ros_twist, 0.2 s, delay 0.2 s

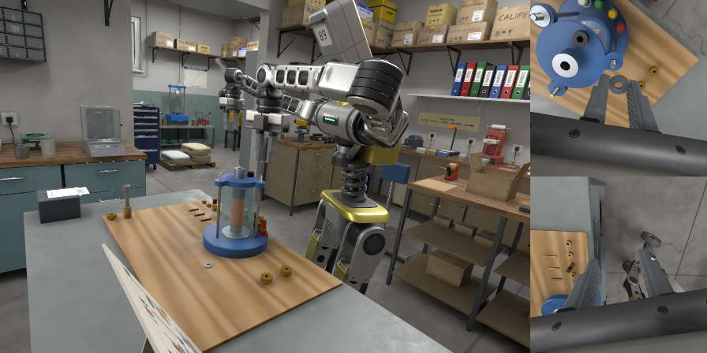R 400 -349 1151, 0 0 -100, -76 -65 0, 47. L 374 178 1135, 0 1 -100, -71 70 0, 22. Base. Camera 573 960 1301, -25 -93 -26, -97 23 9

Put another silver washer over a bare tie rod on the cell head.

right_twist: {linear: {x: 0.000, y: 0.000, z: 0.000}, angular: {x: 0.00, y: 0.00, z: 0.00}}
right_gripper: {position: 0.047}
left_twist: {linear: {x: 0.003, y: -0.006, z: -0.041}, angular: {x: 0.00, y: 0.00, z: -0.10}}
left_gripper: {position: 0.000}
cmd_vel: {linear: {x: 0.000, y: 0.000}, angular: {z: 0.00}}
